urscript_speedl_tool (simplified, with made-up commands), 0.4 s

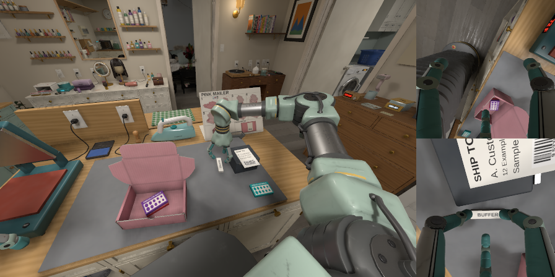R 66 477 487, 3 100 -1, -44 1 -90, 56, tips 0 -36 146, 31 18 146, -31 18 146. L -406 305 33, 0 100 0, -94 0 34, 142, tips 0 82 147, 71 -41 147, -71 -41 147. Base. Head -30 37. Camera 1413, 0 61 80, 100 0 0

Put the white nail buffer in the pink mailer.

right: speedl(in_tool([-0.001, -0.001, 0.003, 0.00, 0.00, 0.00]), a=5)
right: rq_move(154)
right: set_thumb([0.000, 0.000, 0.000])
right: set_index([0.000, 0.000, 0.000])
right: set_middle([0.000, 0.000, 0.000])
left: speedl(in_tool([0.000, 0.000, 0.000, 0.00, 0.00, 0.00]), a=5)
left: rq_move(0)
left: set_thumb([0.000, 0.000, 0.000])
left: set_index([0.000, 0.000, 0.000])
left: set_middle([0.000, 0.000, 0.000])
set_base([0.000, 0.000, 0.000])
set_head([0.00, 0.00])
